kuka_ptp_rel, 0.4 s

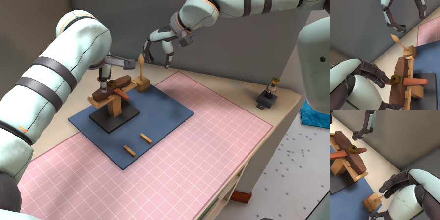R joints 127 63 -108 94 -98 51 -156, 629 -143 162, 0 0 -100, 93 37 0, 36, tips 13 15 104, 20 64 105, 6 64 105. L joints 96 42 -55 83 95 -85 50, 632 20 161, 3 0 -100, -81 59 -2, 41, tips 13 -13 104, 18 -66 105, 4 -66 105. Torso joints 156. Camera 168 254 566, 52 -50 -69, -64 -77 7

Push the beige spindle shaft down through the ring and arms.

R: PTP_REL {A1 -1.61, A2 -9.75, A3 -1.36, A4 -16.48, A5 -1.18, A6 4.17, A7 5.99}
R: GRIP(36.2)
L: PTP_REL {A1 -8.61, A2 12.25, A3 4.47, A4 13.73, A5 6.37, A6 1.70, A7 -9.12}
L: GRIP(41.0)
